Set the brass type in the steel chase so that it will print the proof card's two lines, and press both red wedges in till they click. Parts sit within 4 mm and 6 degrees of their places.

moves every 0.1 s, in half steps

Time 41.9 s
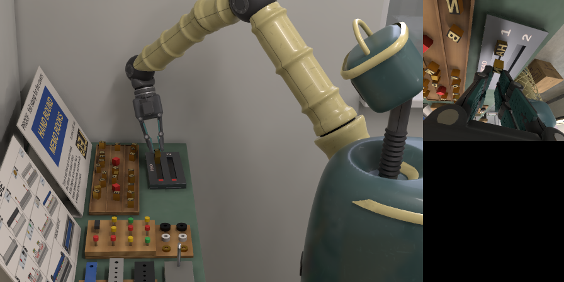C525 R471730712525586456597480515016e531607676

R500502500
R500506500
R500510500
R500510498
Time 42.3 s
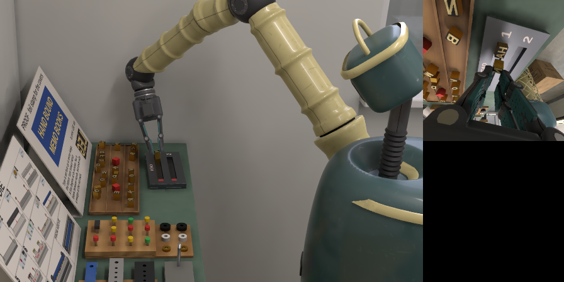C525 R471731712525586456597479515016e530608676

R500510498
R500508498
R500508500
R500508500
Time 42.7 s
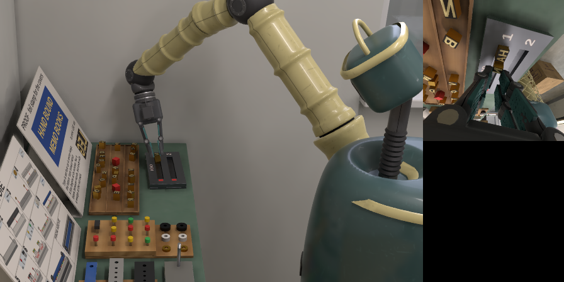C525 R471734712525586456597479515016e529609677

R498506498
R496504497
hold
R500502500499500504500
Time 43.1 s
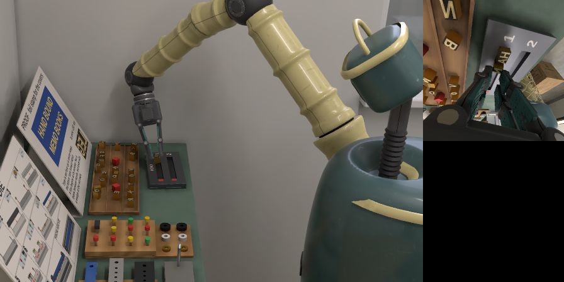C525 R471735712525586456597480515016e529609677

R502504500500500510500
R504504501499500518500
R506504501496500522500
R507506503496500520500
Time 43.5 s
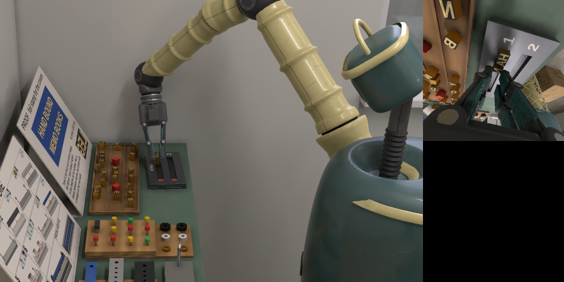C525 R472736713512588454599494515016e537606683

R506506503497500518500
R504504503498500512500
R502500502
R500502502502500502500
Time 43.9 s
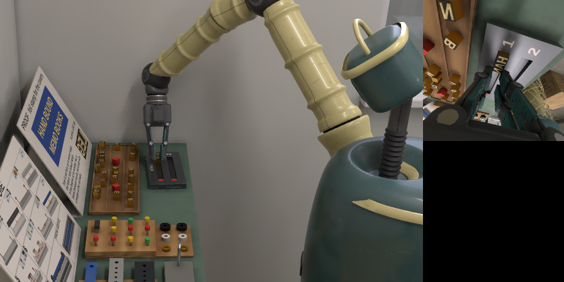C525 R473737713507588453599500515016e541606686

hold
hold
hold
R500500500500500500510
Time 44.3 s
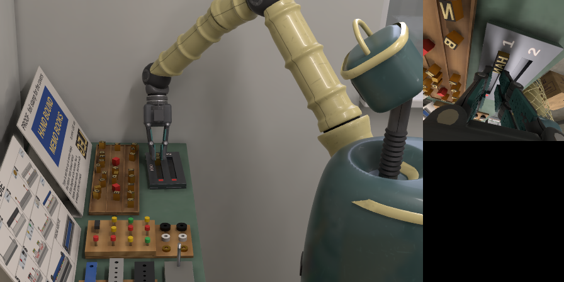C525 R473737713507588453599500515019e541606686

R500500500500500500508
hold
hold
hold
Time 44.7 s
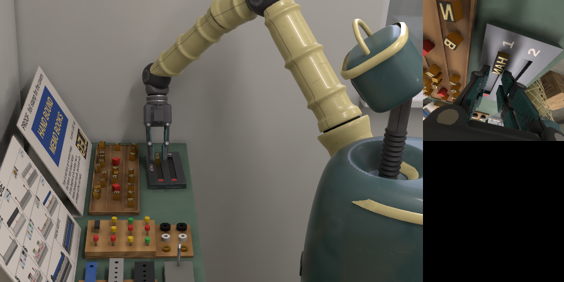C525 R473737713507588453599500515024e541606686

R502494500
R502488500
R500480498
R498474498500498500500
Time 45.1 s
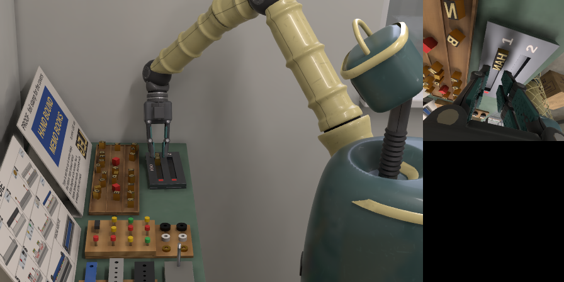C525 R473734713507588453599500515024e542605685

R496476499500488500500
R491480502500472500500
R479486502500446500500
R471490505500422500500
